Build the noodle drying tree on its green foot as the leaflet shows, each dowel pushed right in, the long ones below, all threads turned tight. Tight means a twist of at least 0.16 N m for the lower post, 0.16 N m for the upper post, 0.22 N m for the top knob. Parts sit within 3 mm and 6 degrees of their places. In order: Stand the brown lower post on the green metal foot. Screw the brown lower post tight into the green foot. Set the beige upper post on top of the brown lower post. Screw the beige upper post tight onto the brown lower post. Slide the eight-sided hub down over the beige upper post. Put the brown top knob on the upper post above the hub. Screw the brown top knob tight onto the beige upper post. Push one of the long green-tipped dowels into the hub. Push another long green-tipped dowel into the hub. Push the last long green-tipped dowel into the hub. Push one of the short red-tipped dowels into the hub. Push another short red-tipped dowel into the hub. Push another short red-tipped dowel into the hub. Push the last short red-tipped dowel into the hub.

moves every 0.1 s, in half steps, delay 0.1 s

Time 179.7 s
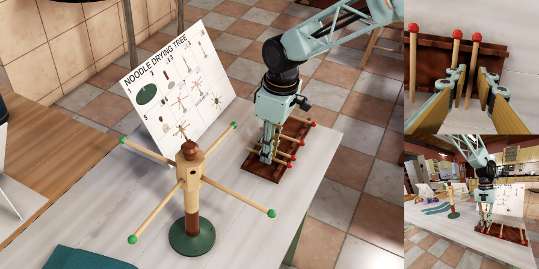C542 R554706455499600500449500414023e607548379

R500500500500502500477
hold
hold
hold
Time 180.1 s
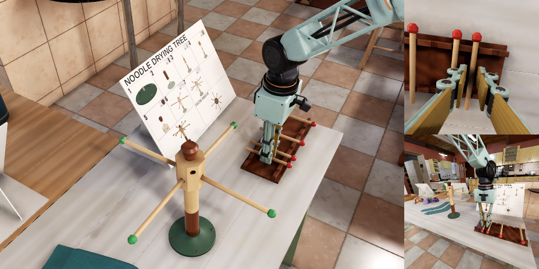C542 R554706455499600500448500415014e607548379

hold
hold
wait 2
R498488499
R495470495500504500500
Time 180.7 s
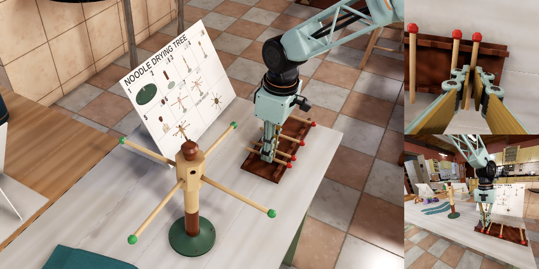C542 R554706455499600500448500415008e607548379

R488442491500512498500
R480422484500520498500
R469402474500530498500
R461390466500538498500
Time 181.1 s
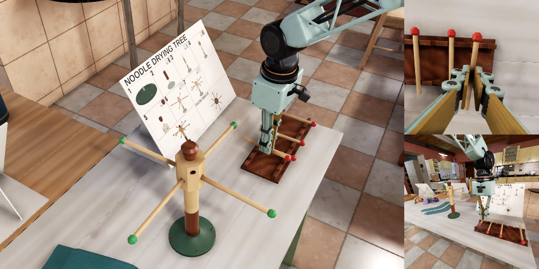C542 R551693453500600501439500421008e607541375

R454382461498544499500
R452384462498546499500
R452386462496546501500
R453386464496546501500
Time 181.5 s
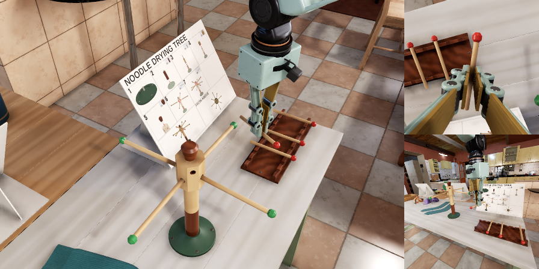C542 R542669445500600501417501444008e606528364

R453384464496546501500
R452384462496546499500
R452384462498546499500
R452384462498546499500
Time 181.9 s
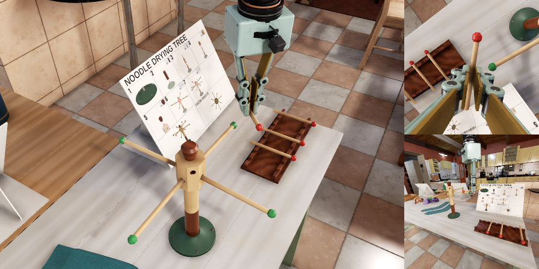C542 R532644437500600501403500475008e605518355

R452390460498544499500
R447396459498544500500
R438416453498546500500
R427436443498546500500
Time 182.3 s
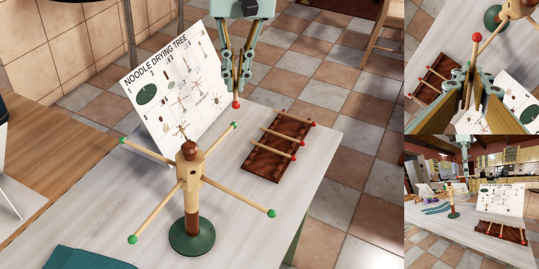C542 R522621429500600501400500508008e603512346

R415464433498546500500
R405482426498546500500
R400496421498546500500
R399502419498546500500
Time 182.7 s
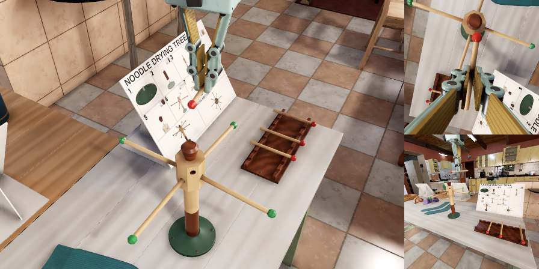C542 R504614415500600501409500541008e595514339

R397502417499546502500
R397504419499544502500
R402510422499544502500
R410520429499546502500
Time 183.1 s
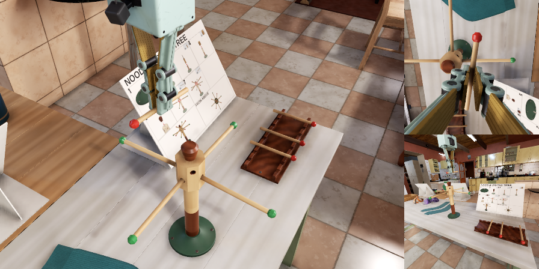C542 R483614397501600501428500569008e581522332

R427542443499546502500
R447566459499544502500
R472594478499544502500
R492606492499542502500
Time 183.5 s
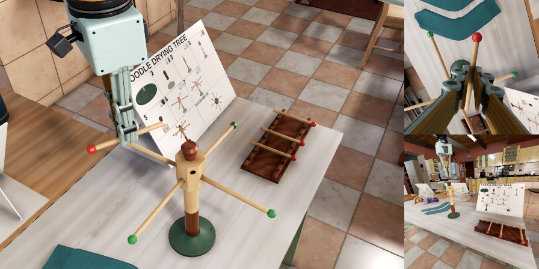C542 R469624386502600500455500589008e570531327

R504600501501534504500
R511578504501526504500
R513548503501516504500
R511526504500508502500
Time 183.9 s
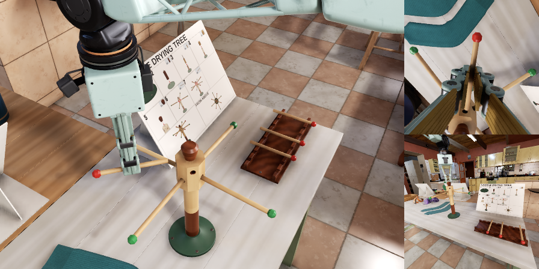C542 R470643386501600500477500597008e569534328

R509510502
hold
hold
hold
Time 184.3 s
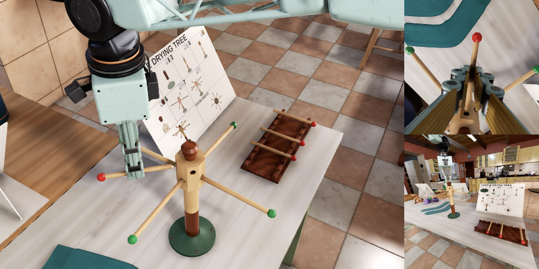C542 R471645386500600500479500598008e570533328

hold
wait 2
R500500502
hold
hold
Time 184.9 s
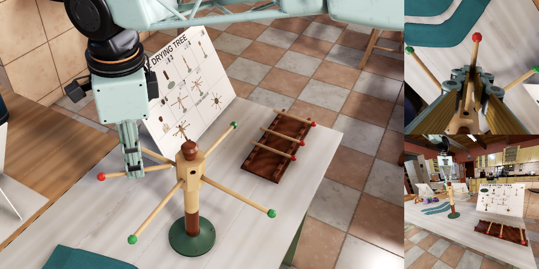C542 R471645387500600500479500598008e570533328

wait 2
R502500501
R506500501
R509498502
R511498504
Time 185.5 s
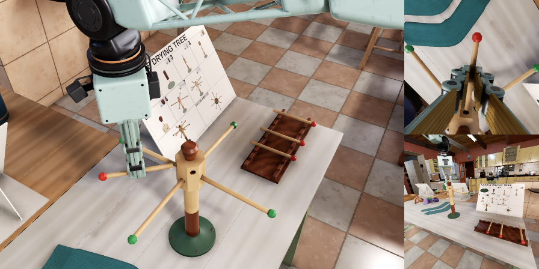C542 R472645387500600500479500598008e570532328

R511500504
R513502501
R513500501
R513500501
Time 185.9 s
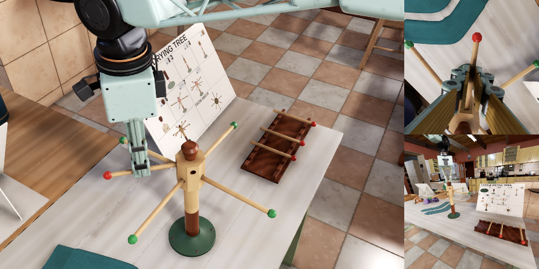C542 R474645387500600500479500598008e572530328

R511500504
R511500502
R511500502
R511500502
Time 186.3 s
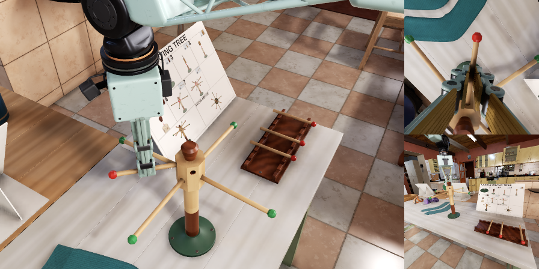C542 R477645388500600500479500598008e574528328

R511500504
R513500503
R511498502
hold
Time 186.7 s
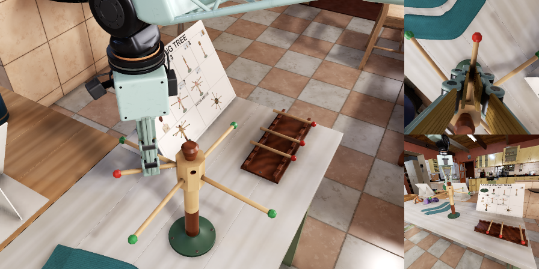C542 R479645388499600500479500598008e575527328

R500500500
hold
hold
hold
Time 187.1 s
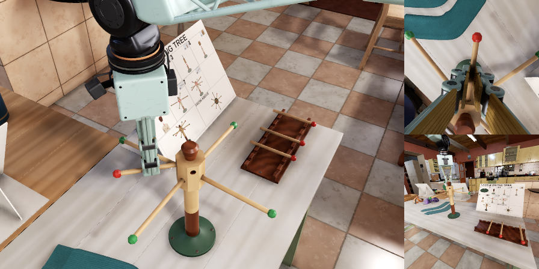C542 R479645388500600500479500598008e575527328

hold
hold
R500500502500500500518
hold
hold
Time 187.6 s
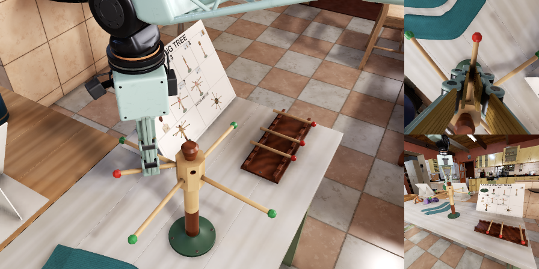C542 R479645388500600500479500598010e575527328

hold
R500494502
R504486507500498500500
R511474520500490500500
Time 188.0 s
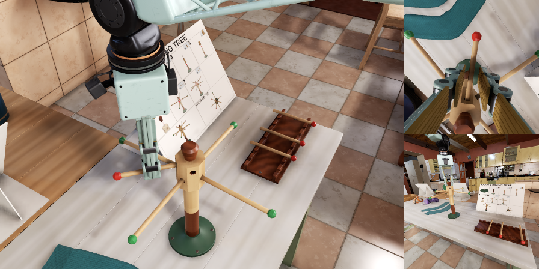C542 R479645389500600500479500598026e575527329

R522464540500478500500
R533460564500466500500
R542458585500456500500
R550460599500448498497
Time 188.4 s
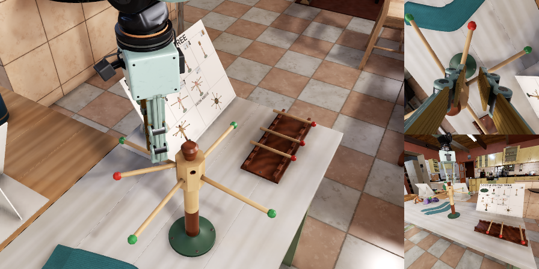C542 R483638397500600500464500593026e578525332

R555462606500444498500
R556466610500442500500
R556466610500442500500
R555474604502442500500
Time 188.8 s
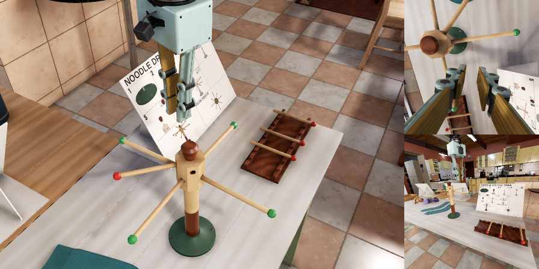C542 R494629418500600500430500572023e584529344

R559490595502442500500
R564516582502442500500
R569542568502442500500
R571568551504442499500
